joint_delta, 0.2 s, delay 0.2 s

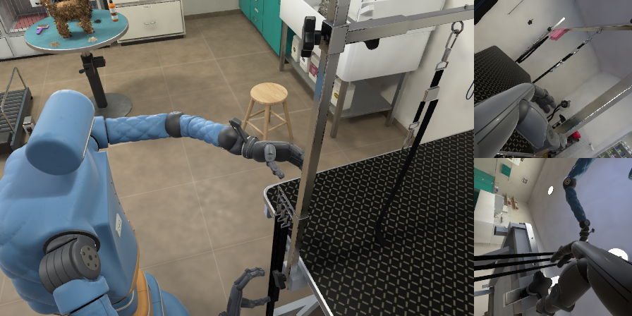R joints 27 52 -70 85 58 62 -59, 526 -261 895, 100 7 0, -5 70 71, 75, tips 17 1 124, 28 92 125, 6 92 125, -17 93 121. L joints 87 5 -65 78 -147 29 -49, 618 -188 1315, 7 -100 0, -100 -7 0, 54, tips 17 -12 124, 27 -82 125, 6 -82 125, -16 -83 121. Torso joints 381. Camera 305 -770 1957, 20 71 -68, 96 -28 -1

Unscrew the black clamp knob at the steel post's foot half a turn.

R519489502478495481513497t500503500i500497500m500497500r500497500 L502464502462484494500497t500498500i500503500m500503500r500504500
